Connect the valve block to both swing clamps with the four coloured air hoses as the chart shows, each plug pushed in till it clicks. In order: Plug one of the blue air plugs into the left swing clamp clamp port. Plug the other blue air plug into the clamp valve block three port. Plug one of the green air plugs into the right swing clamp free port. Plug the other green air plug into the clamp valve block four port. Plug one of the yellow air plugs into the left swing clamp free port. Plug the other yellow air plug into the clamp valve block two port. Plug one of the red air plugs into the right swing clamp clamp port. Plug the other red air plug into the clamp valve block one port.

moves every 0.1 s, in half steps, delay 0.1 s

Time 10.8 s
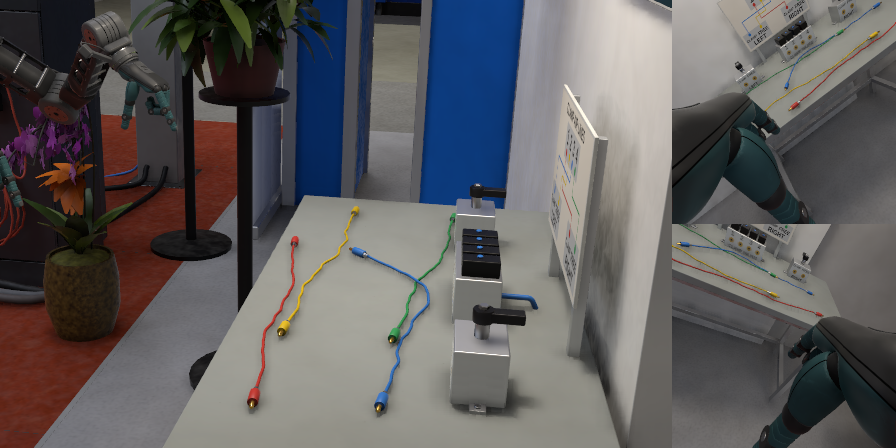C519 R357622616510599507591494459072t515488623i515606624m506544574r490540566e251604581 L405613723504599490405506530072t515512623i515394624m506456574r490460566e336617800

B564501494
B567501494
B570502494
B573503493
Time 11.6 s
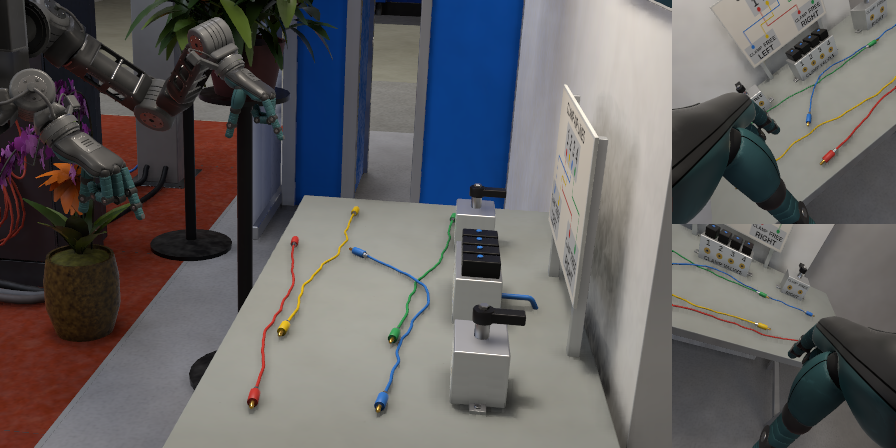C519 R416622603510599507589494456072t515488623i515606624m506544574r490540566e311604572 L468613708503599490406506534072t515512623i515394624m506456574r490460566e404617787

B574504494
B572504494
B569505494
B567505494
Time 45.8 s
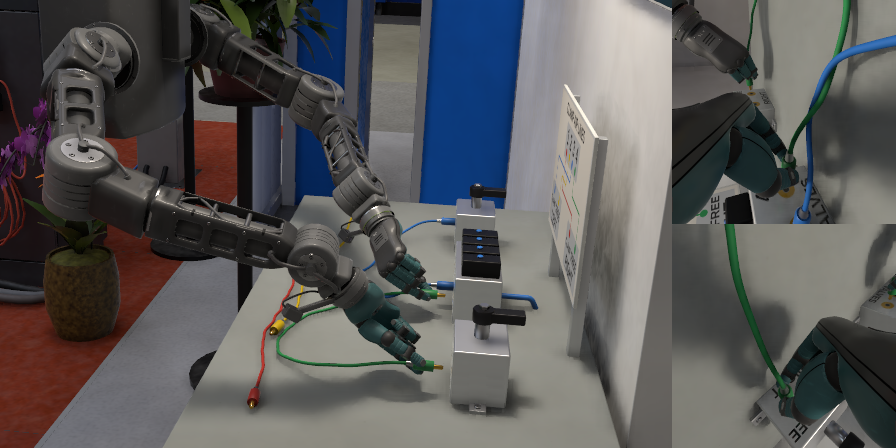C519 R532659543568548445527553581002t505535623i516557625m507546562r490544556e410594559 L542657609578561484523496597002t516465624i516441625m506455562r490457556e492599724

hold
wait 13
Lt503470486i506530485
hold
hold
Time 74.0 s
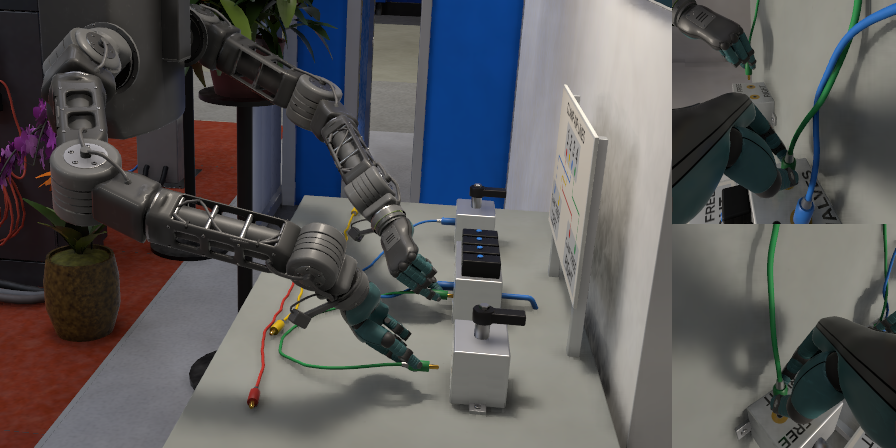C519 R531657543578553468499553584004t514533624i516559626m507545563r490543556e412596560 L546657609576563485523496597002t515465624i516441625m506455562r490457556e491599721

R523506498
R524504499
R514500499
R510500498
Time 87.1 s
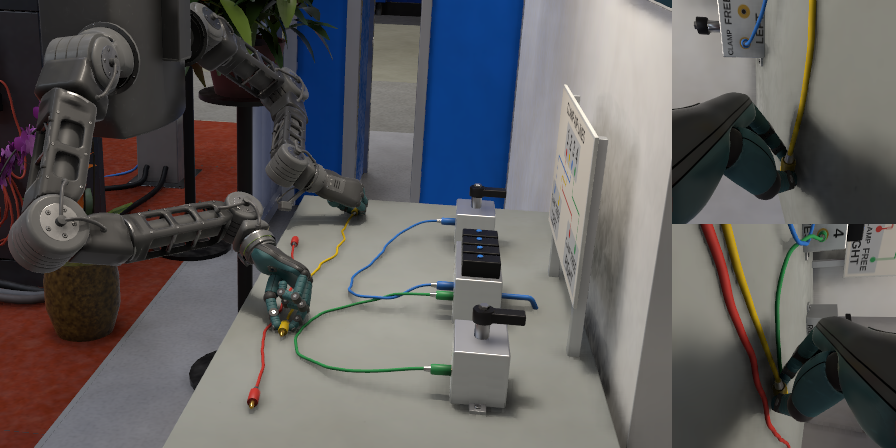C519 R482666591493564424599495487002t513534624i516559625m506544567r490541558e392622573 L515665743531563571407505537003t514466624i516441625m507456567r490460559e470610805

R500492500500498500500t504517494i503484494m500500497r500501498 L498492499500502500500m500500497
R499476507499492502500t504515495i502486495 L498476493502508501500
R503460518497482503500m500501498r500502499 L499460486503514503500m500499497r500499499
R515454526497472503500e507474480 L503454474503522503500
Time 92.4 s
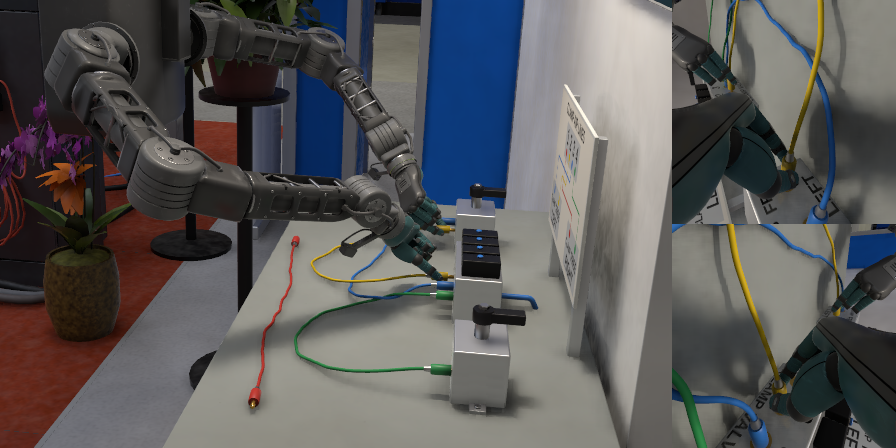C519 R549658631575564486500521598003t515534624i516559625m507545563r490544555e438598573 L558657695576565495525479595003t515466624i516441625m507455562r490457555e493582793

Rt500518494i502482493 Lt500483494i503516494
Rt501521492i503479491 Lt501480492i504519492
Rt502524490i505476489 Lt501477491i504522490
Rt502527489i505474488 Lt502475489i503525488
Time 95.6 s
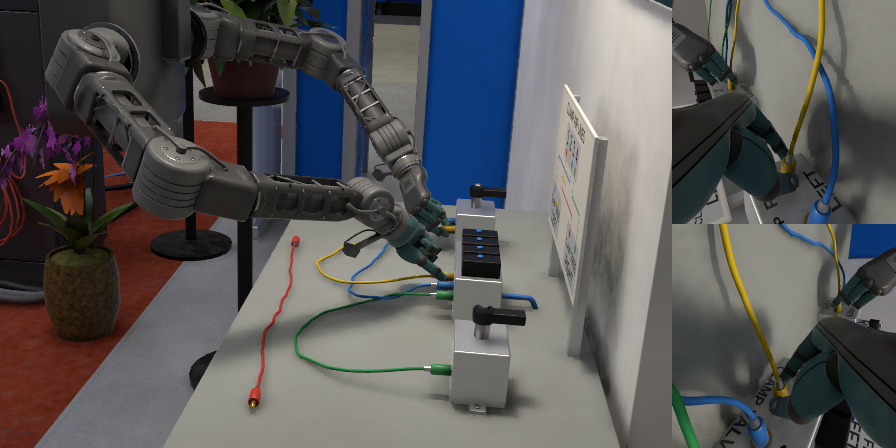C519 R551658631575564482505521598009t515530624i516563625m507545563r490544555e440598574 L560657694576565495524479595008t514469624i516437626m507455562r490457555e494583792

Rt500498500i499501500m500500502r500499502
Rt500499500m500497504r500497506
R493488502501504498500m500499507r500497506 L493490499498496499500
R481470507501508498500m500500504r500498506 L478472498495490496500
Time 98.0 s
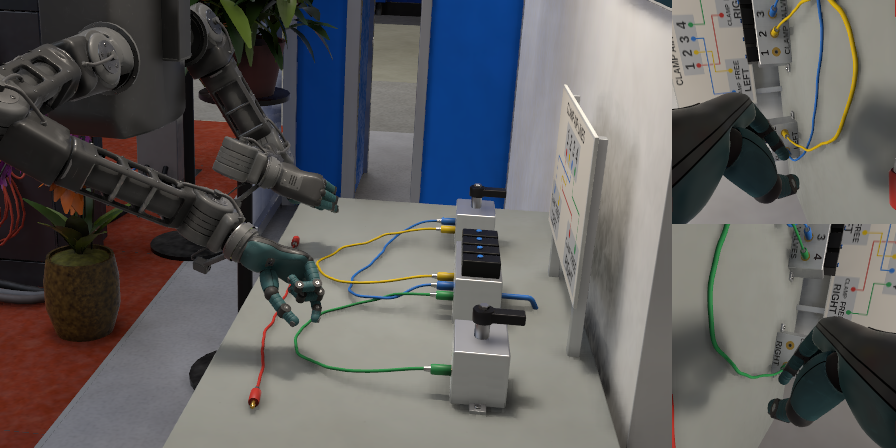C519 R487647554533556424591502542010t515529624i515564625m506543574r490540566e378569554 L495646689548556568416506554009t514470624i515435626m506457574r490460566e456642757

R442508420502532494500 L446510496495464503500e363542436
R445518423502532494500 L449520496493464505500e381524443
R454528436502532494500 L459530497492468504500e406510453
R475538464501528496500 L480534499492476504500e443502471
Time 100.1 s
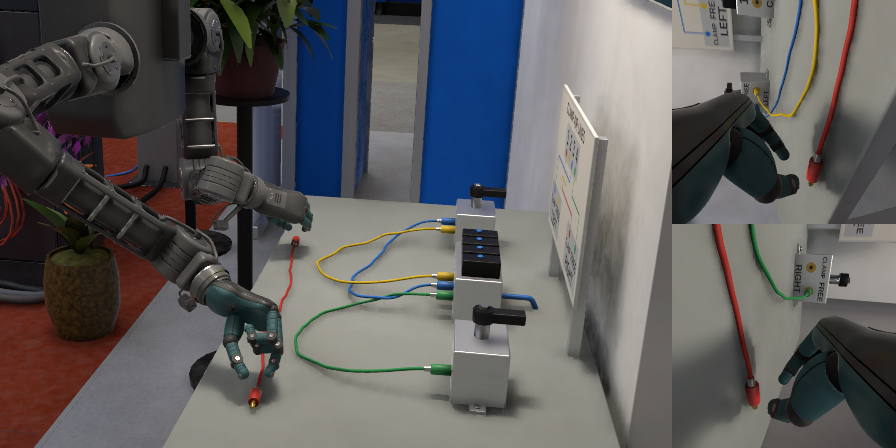C519 R474659536512557418599496511010t515529624i515564625m506543574r490540566e378572554 L483658689521564574403505524009t514470624i515435626m506457574r490460566e425648745

R498530493 L497530503
R500528497 L502526501e486500504
R500520500 L502518501e480500499
hold
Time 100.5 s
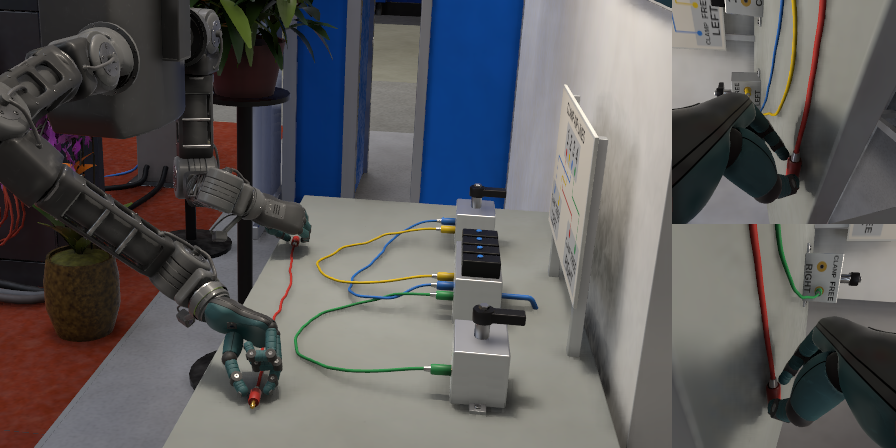C519 R474665535512557419599496512010t515529624i515564625m506543574r490540566e379576554 L483664690522565573403505524009t514470624i515435626m506457574r490460566e422648745

hold
Rt501500500
hold
hold
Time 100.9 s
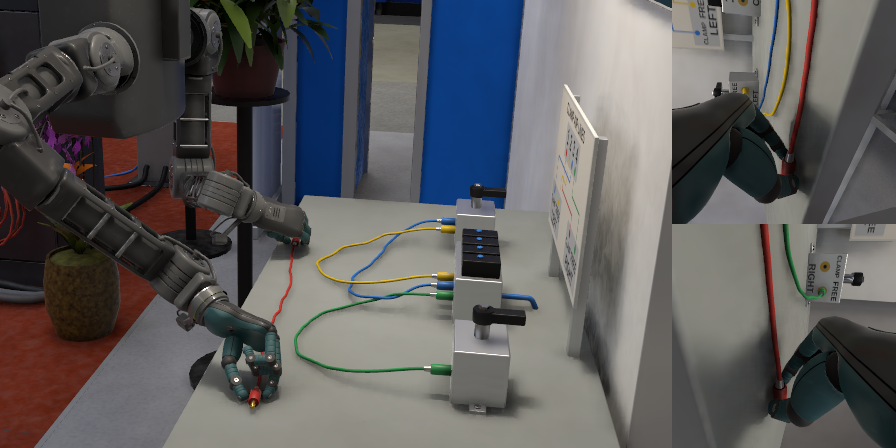C519 R474666535512557419599496512010t515529624i515564625m506543574r490540566e379576554 L483664689522565573403505524009t514470624i515435626m506457574r490460566e421648745

Rt501501500
hold
L498500499
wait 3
R498502499t501505500i501495500 L500502500t501496501i501506500
R498504499t500505500 L502504501
Ri500495500 L502504501t501496500i501506500
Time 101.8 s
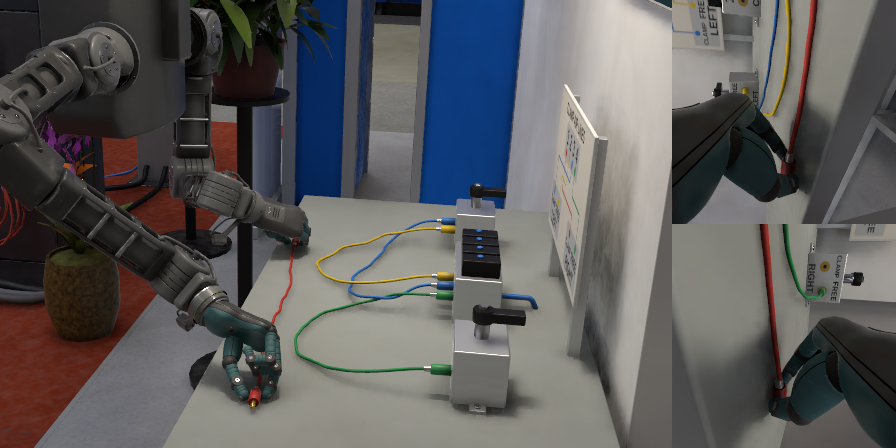C519 R474666534512557419599496512005t514532624i516561626m506543574r490540566e379576554 L482664689522565573403505524005t514469625i516439626m506457574r490460566e421648745

Rt501505499i500494499 Li500502499
Rt503516494i503483493m500500498r500501498 Lt503486495i502513495m500500498r500500499
Rt505528488i505473487m500500497r500500497 Lt504474490i504524489m500500497r500500497
R500498500t505531486i506470485m500500497r500500497 L500500500t506468486i506530485m500500497
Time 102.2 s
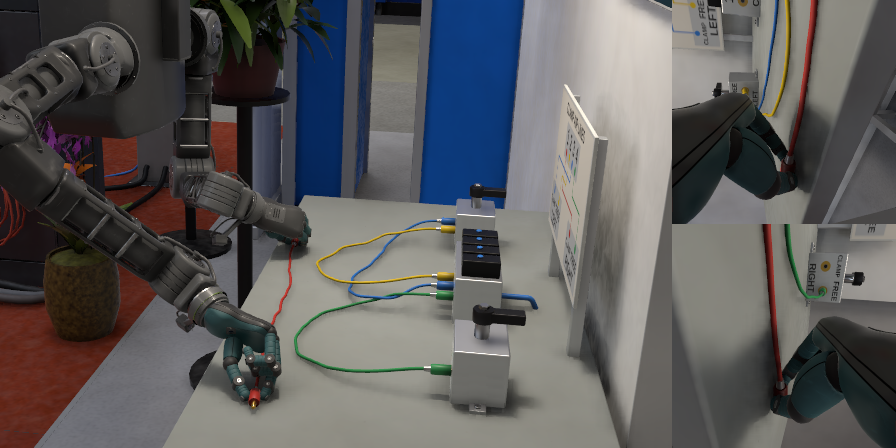C519 R474666534512557419599496512003t514534624i516559625m506544573r490541564e379576554 L483664689522565573403505524002t514466624i517441625m506457573r490460564e421648745

R499492502500498500500m500500497r500500497 L498496499t505469486m500500497r500500497
R498476509497492500500m500500497r500500497 L495480491499508502500m500500497r500500497
R500460516492486501500t505523491i504477490m500500497r500500497 L498458483499516502500t505477491i504523490m500500497
R513456522489478501500t504515495i502485494m500500497r500501497 L510454475502526501500t504485495i502515495m500500497r500500497
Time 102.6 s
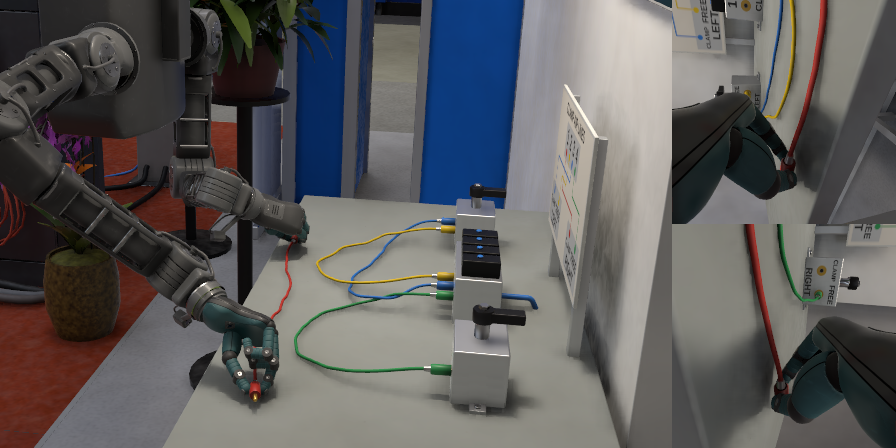C519 R474661536516555418598496517002t513534624i516559625m506544569r490540560e378572554 L482660687525565571405505530002t513466624i516442625m506457569r490460561e422648745

R525460523487472500500t504513496i502487495m500500497r500501497 L524460468503532500500t503486496i502513496m500500497
R535470521487468500500m500500497r500501497 L535472464503536500500m500500497r500499497
R537482518487466503500m500500497r500501498 L541482464502536501500i502514495m500500497
R541490516487468503500t503516495i503485495m500500497 L542490465502536501500t503483494i503515494m500500497
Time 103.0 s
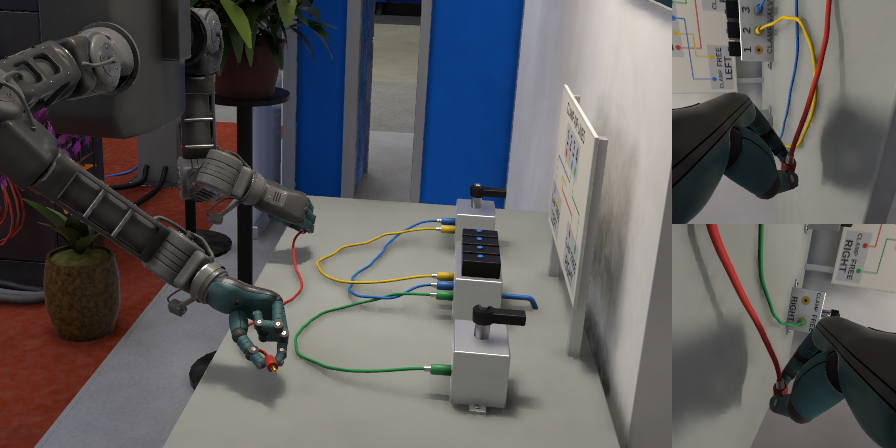C519 R481655541534548419592500539003t515533624i516559625m506544565r490542557e377569554 L490654680542564564415503552003t514467624i516442625m507456565r490459557e427648746

R544492516487468503500m500501498r500501499 L546490463502536501500m500499498r500499499
R547492516487466503500t502515495i502487495m500501498r500501499 L548492464502536501500t502485495i502513495
R547492516490466502500t502516494i501485494m500501499 L551492464502536501500t502482494i502516494m500499499r500499499
R547492516490468502500t503520493i502482493 L548492464502538501500t503479492i503519492r500499499e546494517
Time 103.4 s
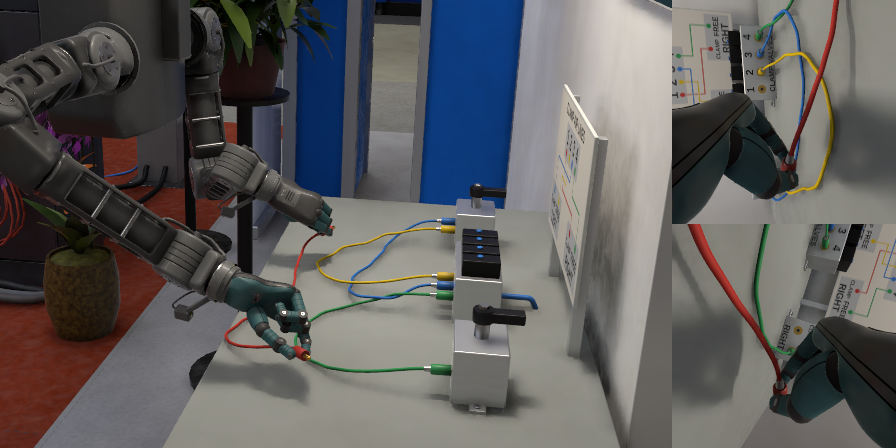C519 R491653544552542426580505559004t515533624i516559625m507545563r490543555e379571554 L500652672557563553431501573003t514467624i516442625m507455563r490458556e435648748

R547492516489468504500t504523491i504479491 L548492464499538502500t503476490i504522490
R548496517489468507500t503521492i503481492 L549494466499536502500t504473488i505525488
R547498516491468508500t502516495i502486495 L551496464502536501500t504471487i504528486
R548500514491468511500t503519493i503482493 L553500464502536501500t505470486i504529485
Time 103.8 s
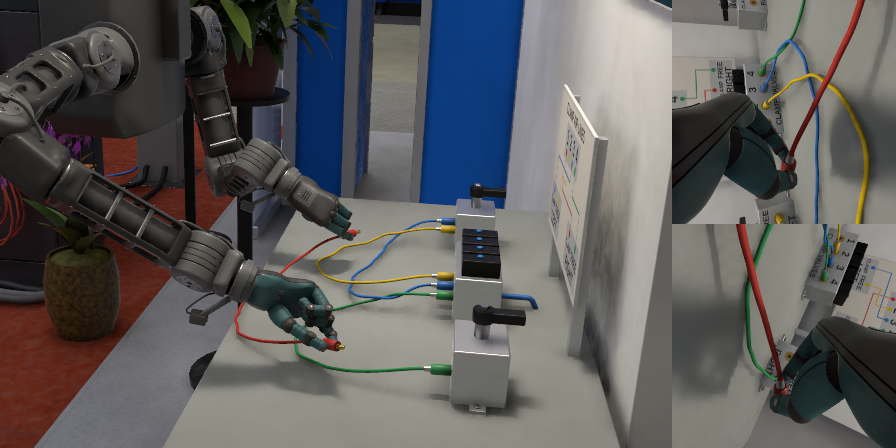C519 R502652548567539437564513576004t515534624i516559625m507545562r490543555e381576554 L511651664568564536453500588002t514466624i516442625m507455562r490457556e444646750

R548502514491470514500t503522491i504479491 L555502462502536501500
R550502515493470515500t504525490i505476490 L556504461502536501500
R550502515493470515500t503524491i504478491 L556506461500536500500
R551502514493470515500t503519493i503482493 L556506461499538502500
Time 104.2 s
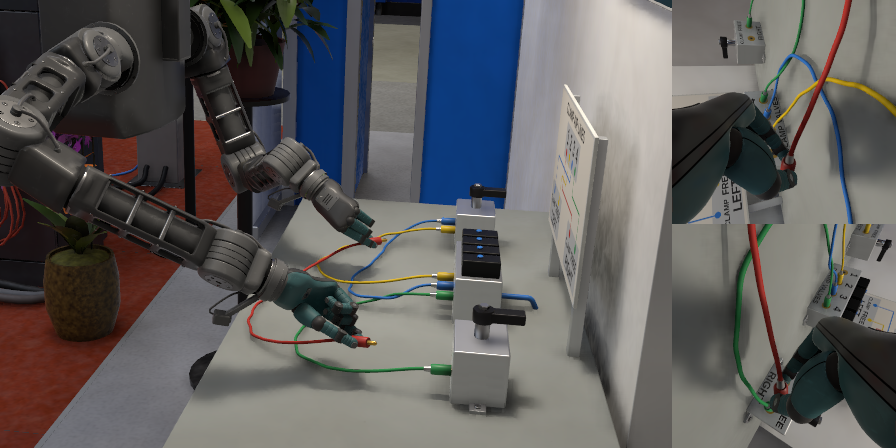C519 R511652552575542449546523586003t515534624i516559625m507545562r490543555e386580554 L521651656574563521474498597002t514466624i517442625m507455562r490457556e452643751

R550504515494470516500t503517494i503484494 L555506462500538503500
R547508513493470518500t503516495i503485495 L556506464502536501500
R546506510492470516500t502514495i502487495 L555508465502536501500
R549510507492470516500t502516495i502485494 L555514468502538501500
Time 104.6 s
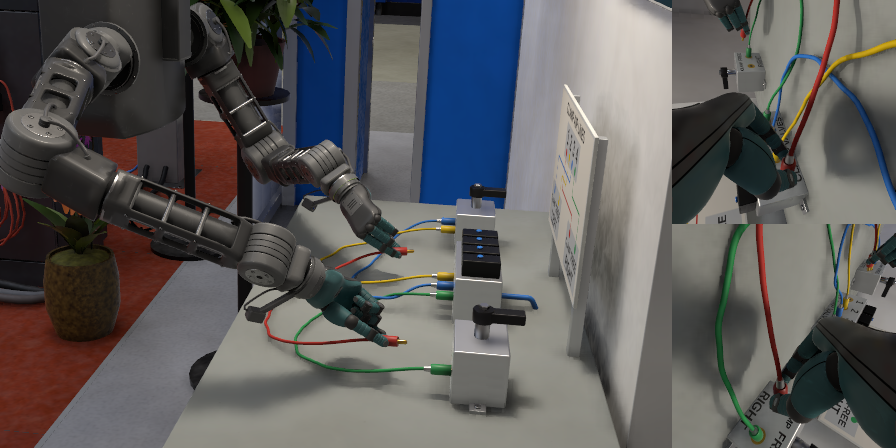C519 R523654555580550465520533592004t515534624i516559625m507545562r490543555e399586555 L534653646577564499504497600002t514466624i517442625m507455562r490457556e468635753

R550516505493472515500t502514496i502486495 L555518475500536503500
R543518502494478513500 L547520487500528503500
R528516497495484509500 L532518496500520500500
R511510496498492506500 L514514499t505473488i504526487
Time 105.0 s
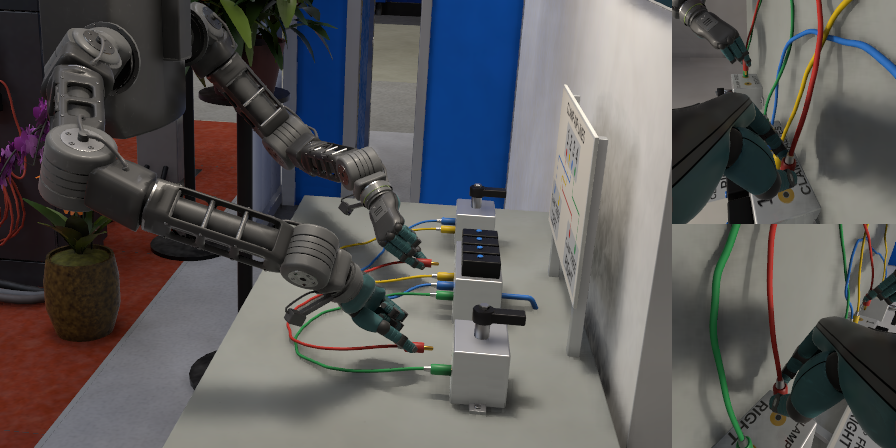C519 R532658556580555477501538593004t515534624i517559625m507545562r490543555e411591558 L544656642575564484524496597002t514466624i517442625m507455562r490457556e478627754

Lt504481493i503519492r500499500
Lt503487496i501513495
R501498498
R503498500 Lt503486496
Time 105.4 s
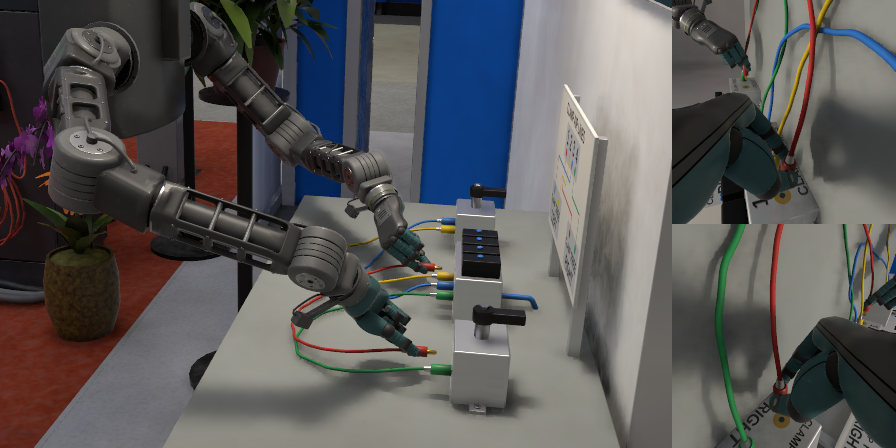C519 R532658556579556477500538592004t515534624i517559625m507545562r490543555e413591558 L544657642575564483526496597003t514467624i516442625m507455562r490456555e479627754

R510498498 L506498499
R517498496 L514496499
R519498495 L518496497
R518500497 L518498497
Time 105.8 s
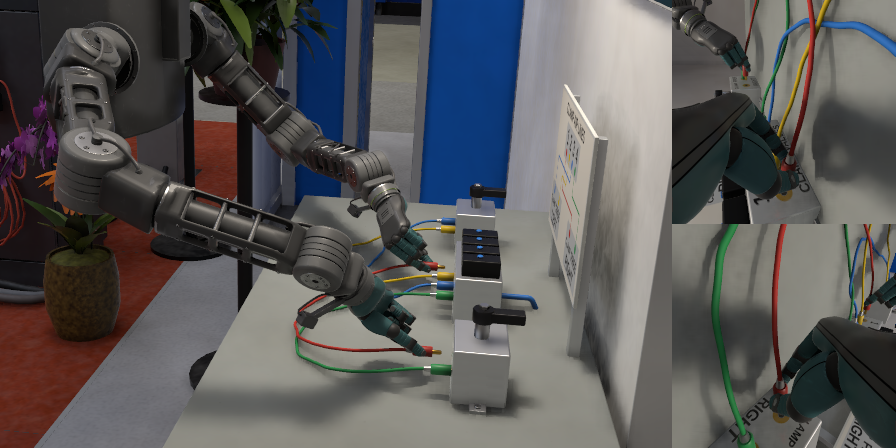C519 R535658555580556477500538592004t515534624i517559625m507545562r490543555e415592559 L547657641575564483526496597004t515467624i516442625m507455562r490456555e480626753

R513500497 L513500497
R511500499 L510500501
R508500499 L508500499
R508500499 L508500499
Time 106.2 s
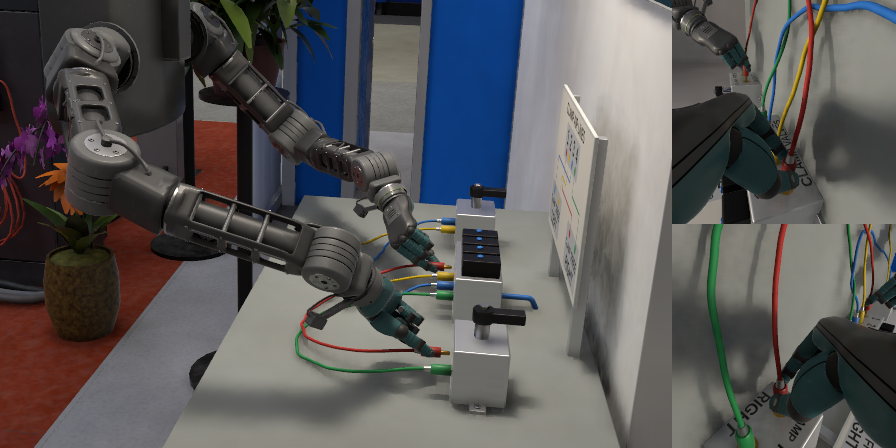C519 R537658555579556477500538592004t515534624i517559625m507545562r490543555e418593560 L549657641575564483526496597004t515467624i516442625m507455562r490456555e481625752

R507500501500504500500 L507500495500494500500
R507500501500508500500 L505500494500488503500
R506500502498508499500 L502500494500486503500
L504498495499490502500t501485495
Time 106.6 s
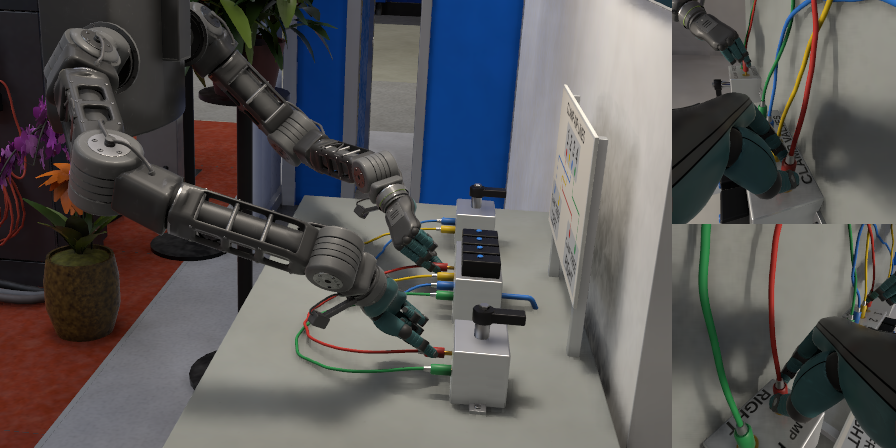C519 R538658555579556474503538592004t515534624i517559625m507545562r490543555e419593561 L550657641575565487520496598004t515467624i516442625m507455562r490456555e480625750

R504498501500502500500 L503498497500494500500
Rt502518494i502483494
Rt502516494i502485494
Rt502519493i502482493
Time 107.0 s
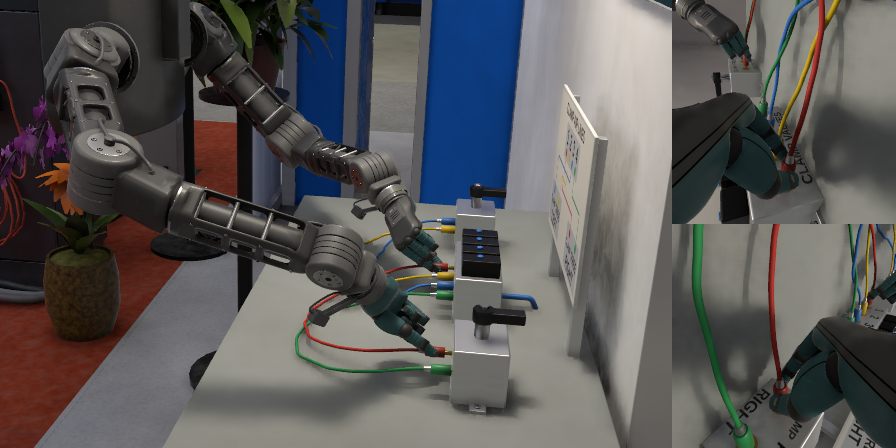C519 R538658555578556473504538592003t515534624i516559625m507545562r490543555e418592561 L550656640575566490517496599003t515467624i516442625m507455562r490456555e479626748

Rt503522492i503479491
Rt503525490i504476489
Rt504528488i505473487 L503500500
Rt504530486i506471485
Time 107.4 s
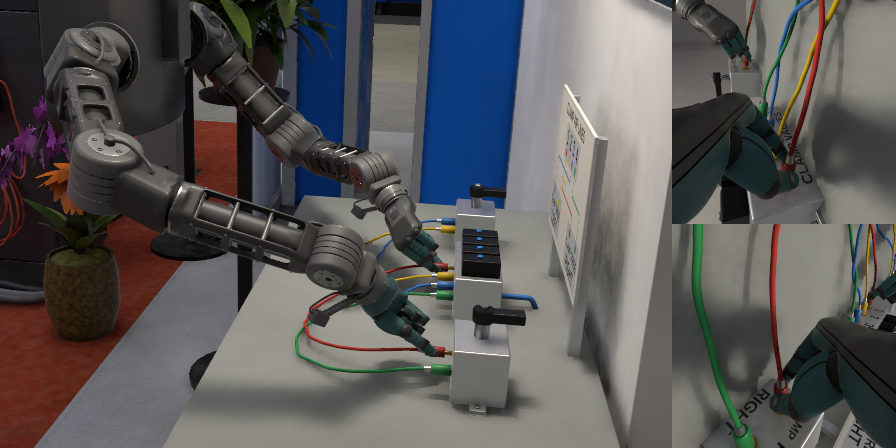C519 R538658555578556473504538592003t515534624i517559625m507545562r490543555e419592561 L550656640575566490517496599003t515467624i516442625m507455562r490456555e479626748

Rt503523491i503477490
Rt503524490i503476489
Rt504527488i505474488
Rt505530486i506471485 L503498500
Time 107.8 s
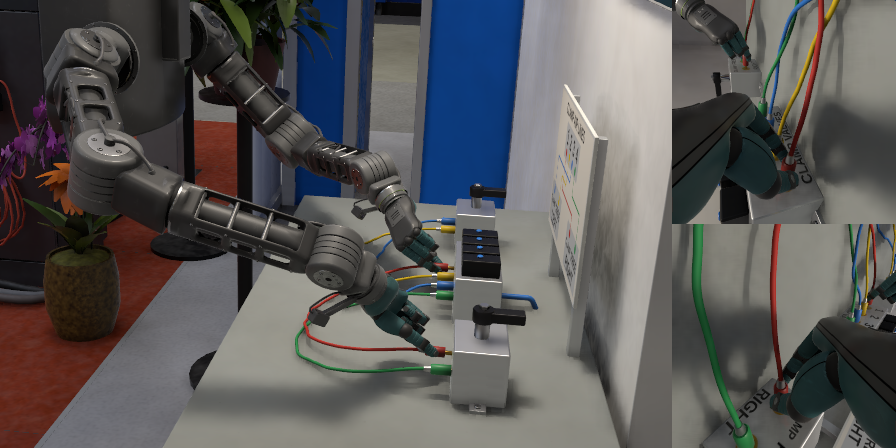C519 R538658555578556473504538592003t515534624i517559625m507545562r490543555e419593561 L550657640575566490517496599003t515467624i516442625m507455562r490456555e479626748

Rt503522491i502478490
Rt504524490i504476489
Rt503522492i502478491 Lt500485495
Rt502517494i499482493
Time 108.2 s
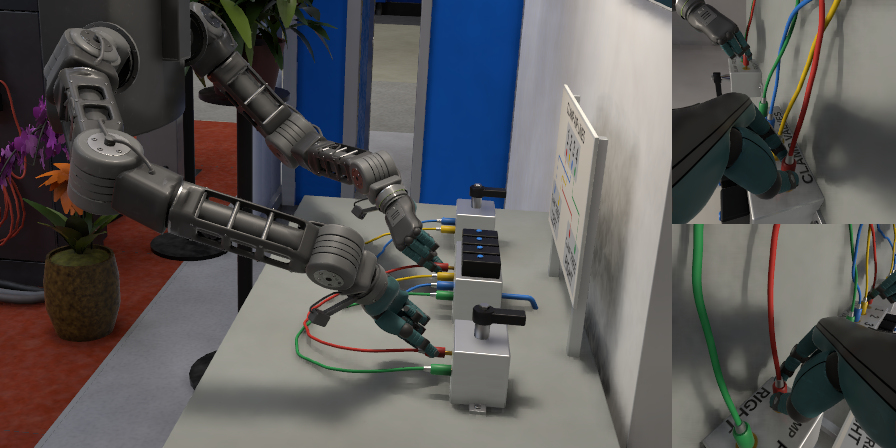C519 R538658555578556473504538592003t515535624i516559625m507545562r490543555e419593561 L550656640575566490517496599003t515467624i516442625m507455562r490456555e479626748

Rt503520492i503479491
Rt504524490i505476489
R504498498t504527488i505473487 L506500499
R511496496500500497500t504530486i506470485 L513498500498504499500
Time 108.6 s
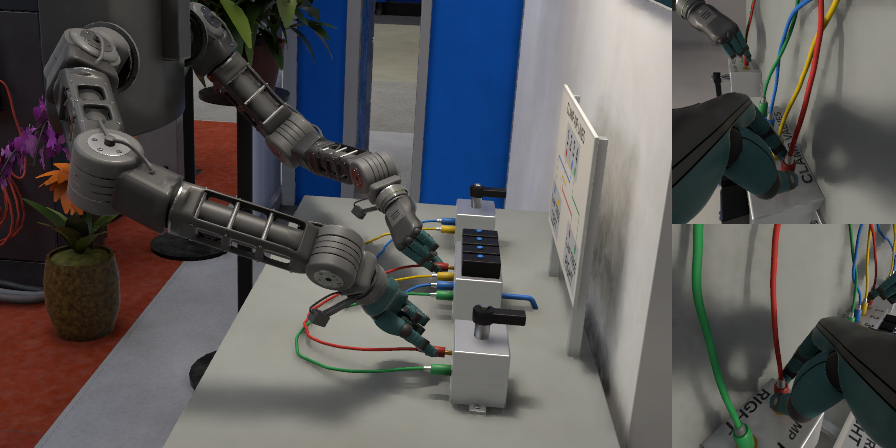C519 R538658555578556473504538592003t515535624i516559625m507545562r490543555e419593561 L550657640575566490517496599003t514467624i516442625m507455562r490456555e479626748

R519494495498500496500 L520496501500508497500t501483495i503515495
R524492496 L524494502t501480493i503518493
R525488495 L528492500t501477491i504521491
R525488492 L528490500t501475489i504524489
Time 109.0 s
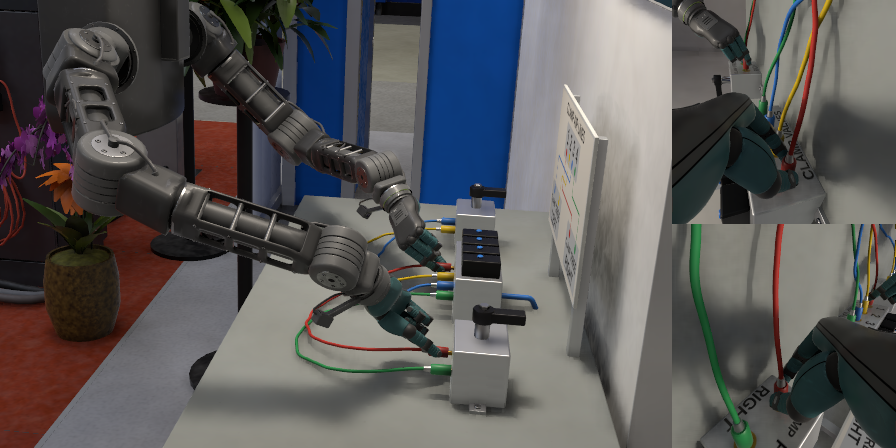C519 R540658555579555473504539592002t516535624i516559625m507545562r490543555e420593561 L552656640575565487520496598003t515466624i516441625m507455562r490456555e481624749

R531486494 L534488500t501472488i504527487
R535482493 L538488501t501470486i503530485
R538480492 L541486500
R535482493 L538486501t503470487
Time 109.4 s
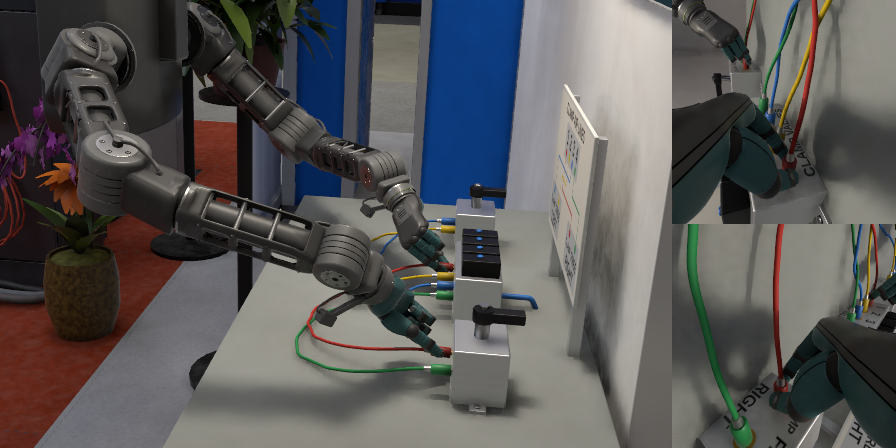C519 R541658555578556473503539592002t517536623i517559625m507545562r490543555e423593563 L554656640574566487521496598002t516465624i517441625m507455562r490456555e483622748

R528482492 L531488500
R518490494 L520494498
R508496496 L505498497
R501502498 L498502496
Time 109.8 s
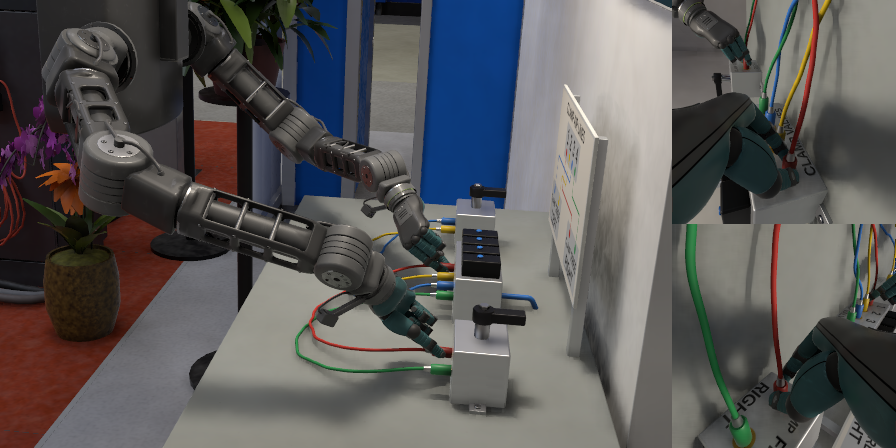C519 R541658555579556473504539592002t517536623i516559625m507545562r490543555e423593563 L554656640574565487521496598002t516465624i517441625m507455562r490456555e483623748

R497504500 L493504496
hold
Lt504473488i504526488
Rt503526488i505473487 Lt504470486i504528486
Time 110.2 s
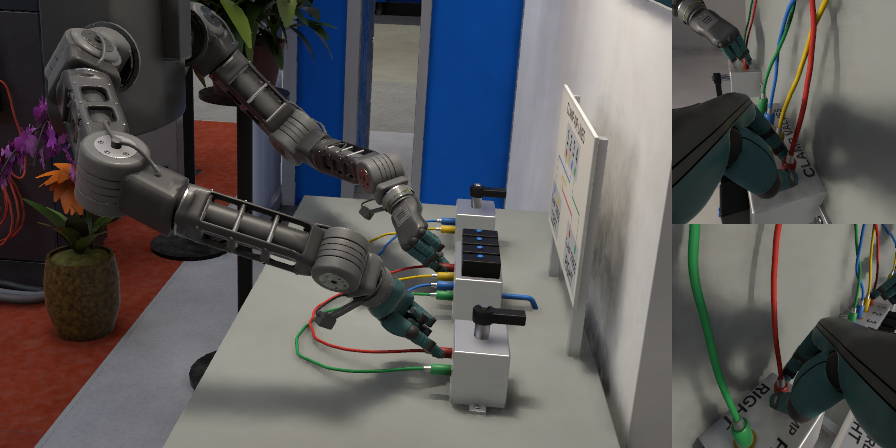C519 R541658555579555473505539592002t516535624i516559625m507545562r490543555e420594562 L553657640575565487520496598002t515466624i516442625m507455562r490456555e481624748

Rt503524490i505475489 Lt505469486i505529485
Rt502516494i503483493
Rt502513496i503486495
R498500499
R497502497i502486495
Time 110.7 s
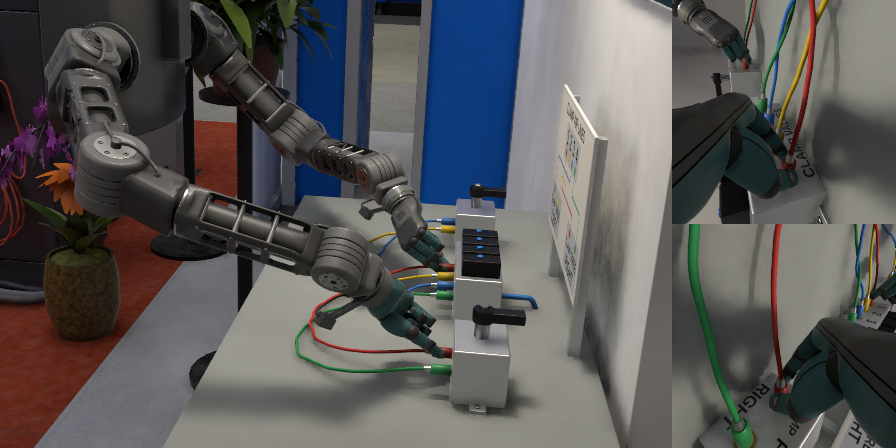C519 R541658555579555473505539592003t516534624i517559625m507545562r490543555e420594562 L553657640575564487520496598002t515466624i516442625m507455562r490456555e481624748

R497502497
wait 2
Rt502510497i501490497 Lt503477491i503521491
Rt500503499i500497499 Lt501493498i501506498
Rt500499500i500501500 Lt500501500i500499500
Rt500497500i500503500 Lt500503500i500497500
Rt500495500i500505500m500500501r500500501 Lt501505500i500495500m500500501
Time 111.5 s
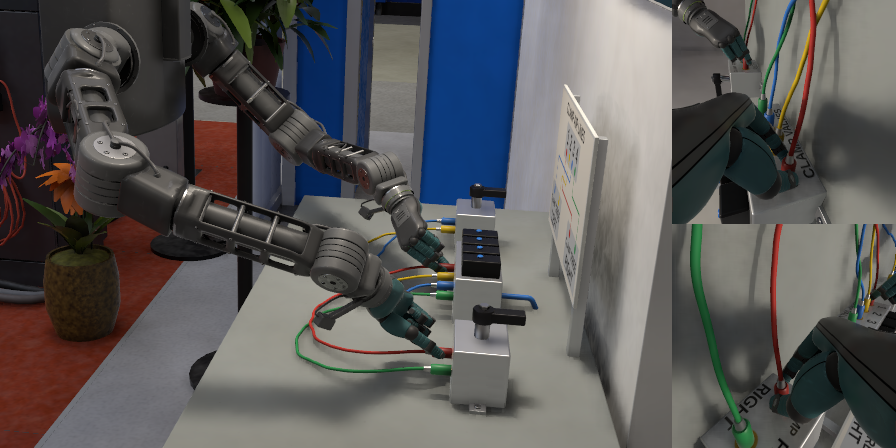C519 R541658555579555473505539592006t515533624i516561626m507545562r490543555e420594562 L553657640575565487520496598006t514469624i516440625m507455562r490456555e481624748

Rt501492500i500509500m500500502r500498505 Lt501508500i499490500m500500502r500502504
Rt500493500i499506500m500498507r500497506 Lt501507500i499492500m500501507r500503506
Rt500496500m500500506r500498507 L500500500t500503500i499496500r500502507
Rm500500506r500499505 Lm500500506r500501506
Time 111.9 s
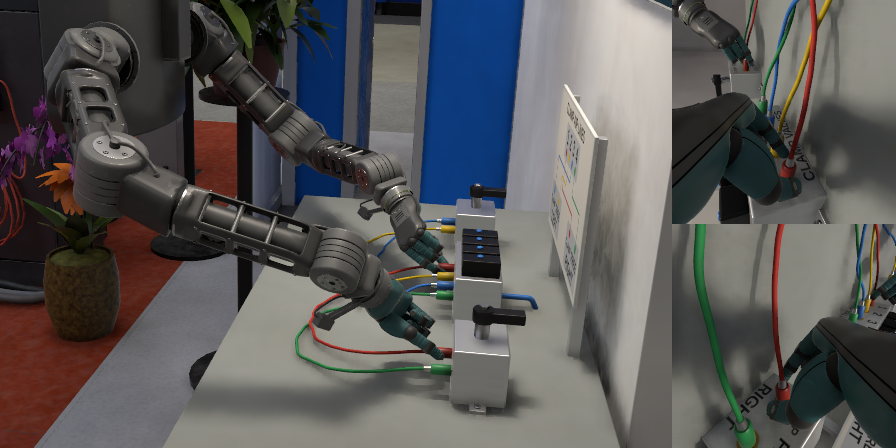C519 R541658555579555473505539592017t515525624i515569626m507544567r490540561e420594562 L552657640575565487520496598017t515476624i515431625m507456567r490459560e481624748

Rm500500502r500500504 Lm500500502
R499496502m500500502 L497496500m500500502r500500502
R488480508m500500502 L487480503i500499500m499500502r500500501
R474462512 L472460505
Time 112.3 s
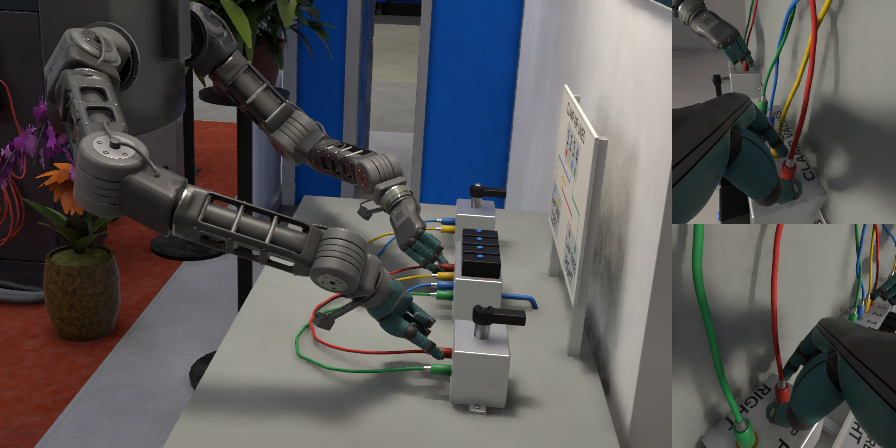C519 R540658555579555473505539592018t515524624i515569626m507544571r490540566e419593561 L552656640575565487520496598017t515476624i515431625m507456571r490459565e481625749

R453446510m499500502 L454444511m500500502
R435438506 L439436520m500500502
R423436499m500500502 L433436527
R421440494 L428440531i500501500
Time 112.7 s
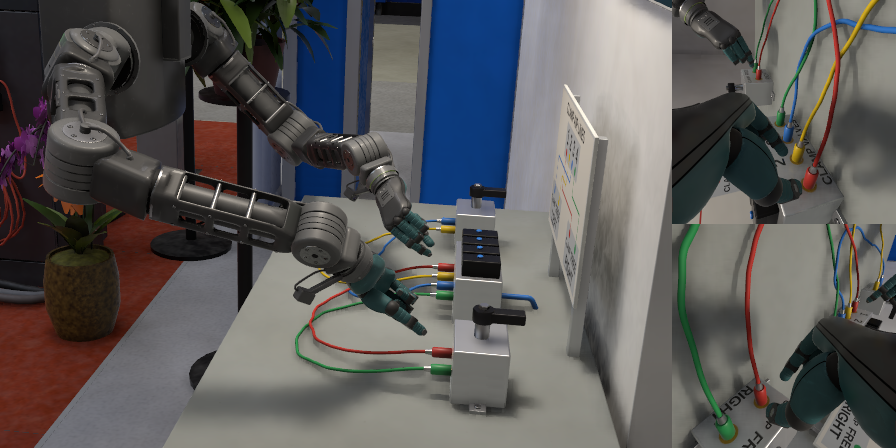C519 R529646557579554472505539592018t515524624i515569626m506544573r490540566e404584555 L541644643575565487520496598018t515476624i515430625m506456574r490459566e479626755

R421442489 L428442534
R425446490 L432444532
R440456491 L445456525
R461470494 L462470518500500500500
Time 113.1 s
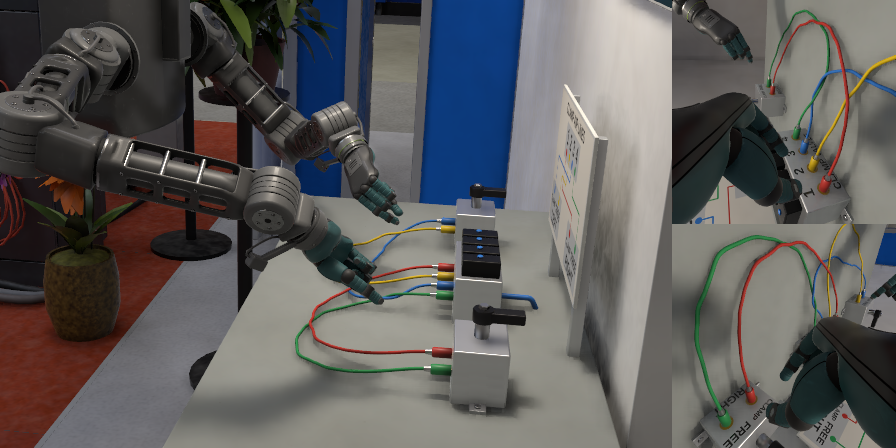C519 R515635555579554472505539592018t515524624i515569626m506544574r490540566e392576553 L528633649575565487520496598017t515476624i515430625m506456574r490459566e477628761

R483486496 L484486510
R496496499
hold
hold
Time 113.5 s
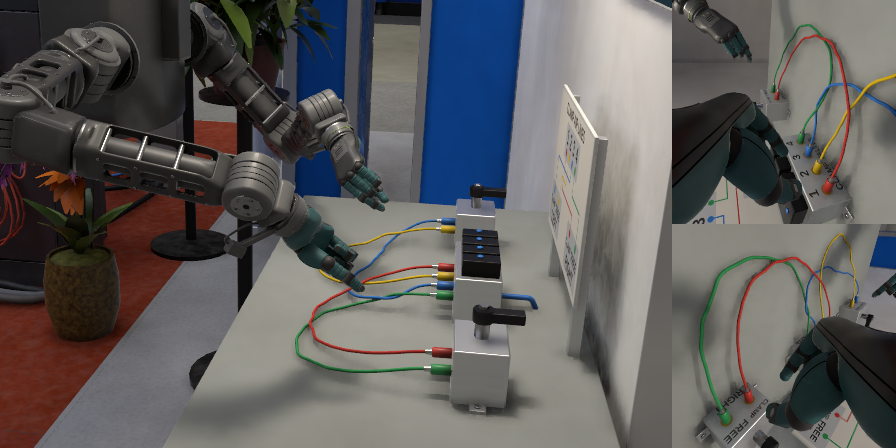C519 R510632554579555473505539592018t515524624i515569626m506544574r490540566e386573553 L523630651575564487520496598017t515476624i515431625m506456574r490459566e477628763

L498500499
hold
L498500499
L496500499
hold
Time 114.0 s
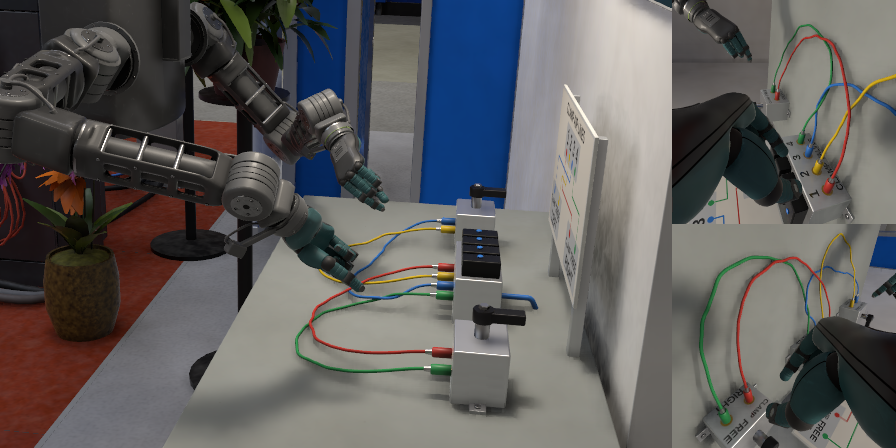C519 R510632554579555473505539592018t515524624i515569626m506544574r490540566e386573553 L523630651575564487520496598017t515476624i515431625m506456574r490459566e477628763

hold
hold
hold
hold
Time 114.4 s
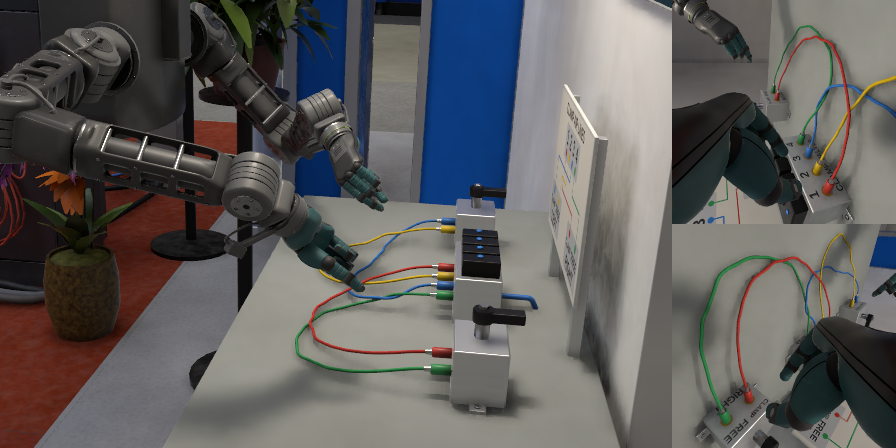C519 R510632554579555473505539592018t515524624i515569626m506544574r490540566e386573553 L523630651575564487520496598017t515476624i515431625m506456574r490459566e477628763

hold
hold
hold
hold
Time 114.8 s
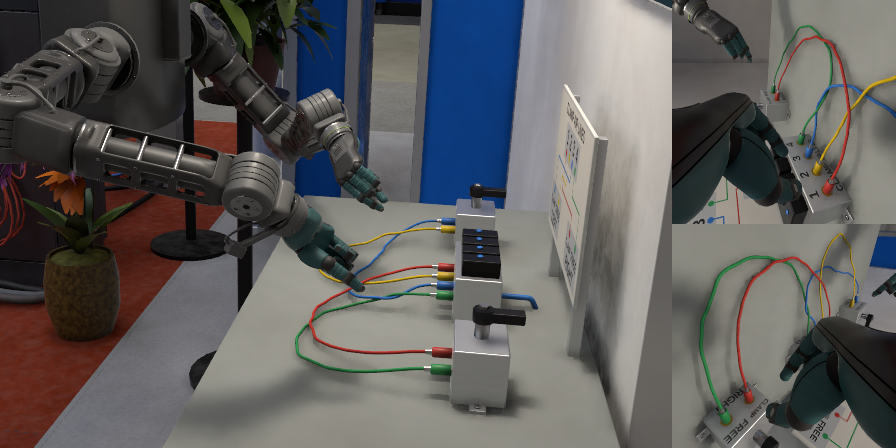C519 R510632554579555473505539592018t515524624i515569626m506544574r490540566e386573553 L523630651575565487520496598017t515476624i515431625m506456574r490459566e477628763

done
